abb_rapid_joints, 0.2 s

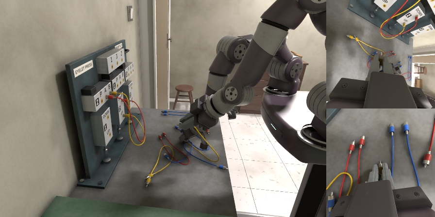R joints -29 46 39 87 -94 39 167, 463 -125 18, 44 -47 -76, -73 -68 0, 12. L joints 2 2 36 123 133 33 -120, 452 114 229, 64 -38 -67, 0 -87 49, 12. Torso joints 678. Base. Camera 430 777 592, 13 -90 -42, -99 -14 0
T_ROB_R: MoveAbsJ [-29.0,46.0,38.7,87.1,-94.1,39.0,167.3], vmax, fine, tool0;
T_ROB_R: g_MoveTo 12.5;
T_ROB_L: MoveAbsJ [2.0,1.6,36.4,123.2,133.5,33.4,-120.3], vmax, fine, tool0;
T_ROB_L: g_MoveTo 12.2;
Set_torso [678.0];
Set_base [0.0,0.0,0.0];

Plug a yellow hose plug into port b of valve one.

T_ROB_R: MoveAbsJ [-28.5,42.4,38.3,89.7,-93.3,38.1,165.4], vmax, fine, tool0;
T_ROB_R: g_MoveTo 0.1;
T_ROB_L: MoveAbsJ [1.5,5.7,37.3,118.8,134.3,34.5,-120.3], vmax, fine, tool0;
T_ROB_L: g_MoveTo 0.4;
Set_base [0.2,0.1,0.0];
